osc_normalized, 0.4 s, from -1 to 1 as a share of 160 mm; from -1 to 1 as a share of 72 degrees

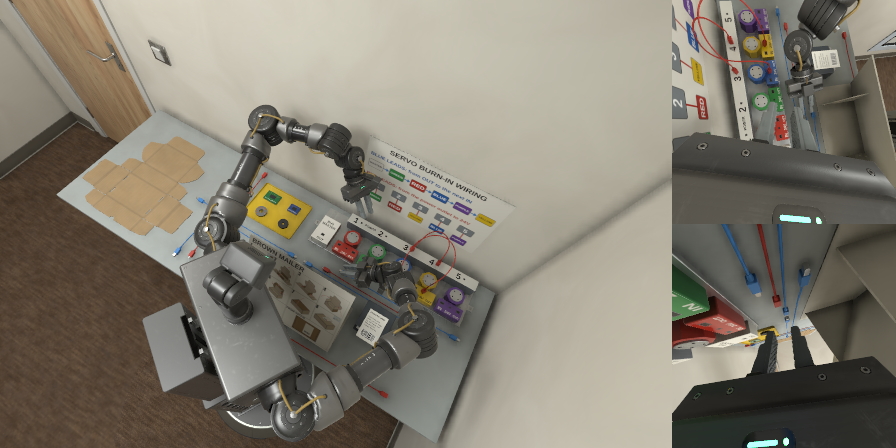R 444 107 95, -53 61 -59, -80 -60 10, 21. L 541 181 351, 10 -57 -82, -98 -17 0, 21. Base. Camera 96 -287 1404, 27 39 -88, 88 -47 6

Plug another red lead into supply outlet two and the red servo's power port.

[-0.023, 0.063, -0.177, 0.037, -0.029, 0.038, 0.62, 0.000, 0.000, 0.000, 0.000, 0.000, 0.000, 0.62, 0.000, 0.000, 0.000]
